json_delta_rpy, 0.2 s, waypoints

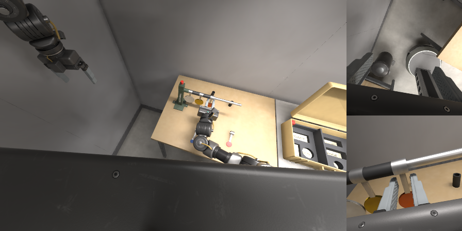R 577 -195 134, 96 -26 -10, -26 -96 0, 23. L 465 416 389, 0 0 -100, 0 -100 0, 110. Camera 115 5 776, 47 3 -88, 7 -100 0

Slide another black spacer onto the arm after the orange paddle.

{"right": {"position": {"x": -23.3, "y": 4.5, "z": 1.9}, "grip": 0.40}}
